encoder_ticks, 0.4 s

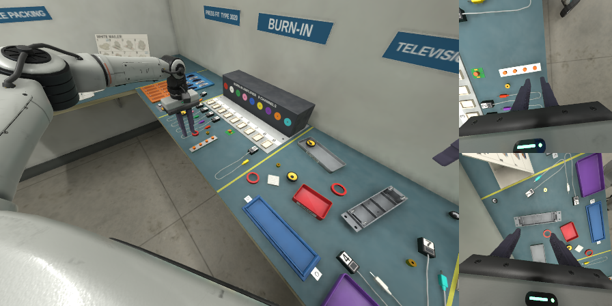R joints 131 -10 130 74 42 78 110, 513 -396 275, 0 0 -100, -44 90 0, 80. L joints 99 38 -117 58 -73 77 -106, 589 356 96, 0 1 -100, -84 54 1, 26. Torso joints 362. Base. Camera 145 24 529, 64 21 -74, 31 -95 0
3542,1929,3525,2895,2525,2941,3300,80,3179,2482,720,2710,1223,2923,841,26,362,0,0,2048

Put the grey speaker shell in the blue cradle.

3534,1935,3566,2935,2517,2877,3101,78,3147,2418,726,2673,1228,2902,869,26,362,0,0,2048
